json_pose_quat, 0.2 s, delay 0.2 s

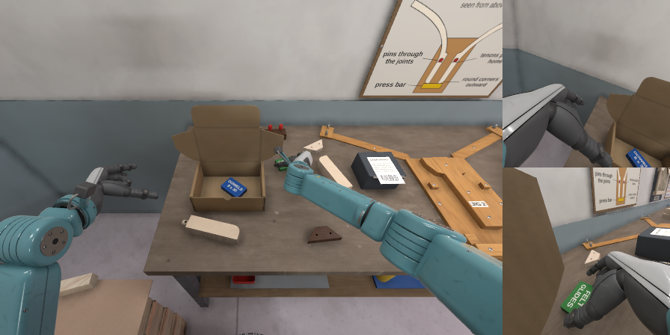R 686 -134 818, 64 37 -67, 50 -87 0, 59, tips 15 -3 125, 15 97 126, 6 44 74. L 461 260 981, 55 -61 -58, -74 -67 0, 72, tips 15 12 123, 16 -106 124, 6 -44 75. Base. Head 0 48. Camera 140 0 1383, 67 0 -74, 0 -100 0
{"right": {"position": [0.686, -0.134, 0.818], "rotation": [0.107, -0.882, -0.236, -0.393], "gripper": 0.059, "thumb": [0.015, -0.003, 0.125], "index": [0.015, 0.097, 0.126], "middle": [0.006, 0.044, 0.074]}, "left": {"position": [0.461, 0.260, 0.981], "rotation": [0.188, 0.812, -0.359, 0.421], "gripper": 0.072, "thumb": [0.015, 0.012, 0.123], "index": [0.016, -0.106, 0.124], "middle": [0.006, -0.044, 0.075]}, "base": [0.000, 0.000, 0.000], "head": [0.003, 0.838]}

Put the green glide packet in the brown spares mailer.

{"right": {"position": [0.690, -0.131, 0.794], "rotation": [0.105, -0.883, -0.232, -0.394], "gripper": 0.061, "thumb": [0.015, -0.005, 0.124], "index": [0.015, 0.098, 0.126], "middle": [0.006, 0.044, 0.073]}, "left": {"middle": [0.006, -0.043, 0.075]}}
